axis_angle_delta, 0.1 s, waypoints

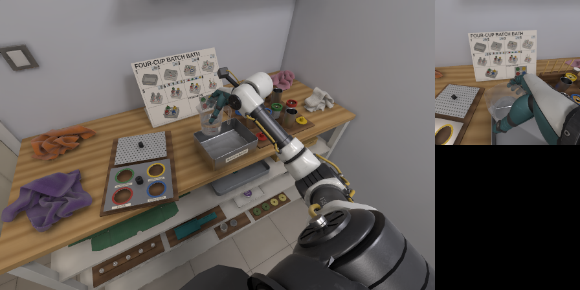R 554 -403 204, 32 51 -80, 85 -53 1, 90, tips 15 -9 124, 21 97 125, 4 96 126, -13 92 121, -28 91 108. Base. Head -37 45. Camera 51 -53 639, 56 -43 -71, -60 -80 0

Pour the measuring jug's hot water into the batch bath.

position: 0.9 -0.2 -0.4; rotation: -0.09 1.00 0.04 0.3; gripper: 7.4; thumb: -0.1 2.9 0.3; index: 0.0 -1.9 0.1; middle: 0.0 -1.3 -0.1; ring: 0.2 -0.7 0.1; little: 0.0 0.0 0.0
base: 0.2 0.0 0.1
head: 0.5 0.1
